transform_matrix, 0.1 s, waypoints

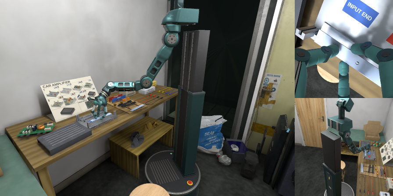R 615 -16 898, 25 18 -95, -79 -53 -31, 26, tips 0 -18 151, 19 11 152, -20 11 152. Base. Camera 551 1041 1422, -26 -90 -35, -96 28 0
matrix: 0.557 -0.791 0.253 0.615 -0.831 -0.525 0.184 -0.016 -0.013 -0.313 -0.950 0.898; gripper: 0.026; thumb: 0.000 -0.018 0.151; index: 0.019 0.011 0.152; middle: -0.020 0.011 0.152
base: 0.000 0.000 0.000

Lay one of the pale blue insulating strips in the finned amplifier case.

matrix: 0.537 -0.812 0.227 0.616 -0.841 -0.497 0.213 -0.018 -0.061 -0.305 -0.950 0.893; gripper: 0.010; index: 0.015 0.009 0.151; middle: -0.014 0.008 0.150
